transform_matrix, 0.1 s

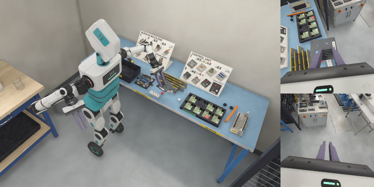R 312 -485 365, 61 -22 -76, -34 -94 0, 15. L 460 296 207, 57 -10 -82, -18 -98 0, 42. Base. Camera 976 -916 1505, -35 57 -74, 83 56 4
right matrix: 0.717 -0.343 0.607 0.312 -0.262 -0.939 -0.222 -0.485 0.646 0.000 -0.763 0.365; gripper: 0.015
left matrix: 0.804 -0.179 0.567 0.460 -0.149 -0.984 -0.100 0.296 0.576 -0.004 -0.817 0.207; gripper: 0.042
base: 0.000 0.000 0.000

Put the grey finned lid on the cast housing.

right matrix: 0.718 -0.344 0.606 0.312 -0.262 -0.939 -0.222 -0.485 0.645 0.001 -0.764 0.365
left matrix: 0.803 -0.179 0.568 0.460 -0.149 -0.984 -0.099 0.296 0.577 -0.005 -0.817 0.207; gripper: 0.032
base: -0.001 0.000 0.003
